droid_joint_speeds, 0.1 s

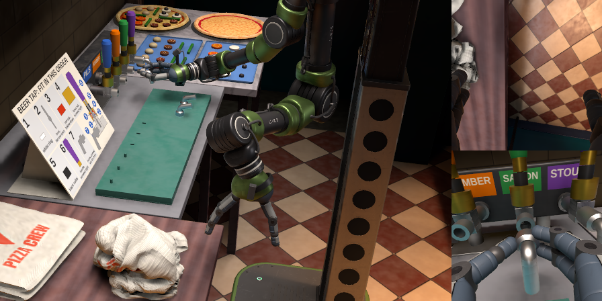R joints 33 9 50 96 -71 -28, 620 -362 81, 99 -5 -10, -5 -100 0, 16, tips 0 -18 143, 12 14 146, -12 16 146. L joints 60 -12 115 -36 -110 -66, 183 516 111, 10 17 -98, -100 -1 -10, 126, tips 0 75 145, 12 -74 147, -12 -74 147. Torso joints 756. Base. Camera 107 1697 994, 9 -86 -50, -99 -14 6

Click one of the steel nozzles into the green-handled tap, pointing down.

[-0.07, 0.11, -0.12, 0.05, 0.06, -0.02, 0.99, 0.000, 0.000, 0.000, 0.000, 0.000, 0.000, 0.000, 0.000, 0.000, 0.00, 0.00, 0.00, 0.00, 0.00, 0.00, 0.00, 0.000, 0.000, 0.000, 0.000, 0.000, 0.000, 0.000, 0.000, 0.000, 0.000, 0.000, 0.000, 0.00]
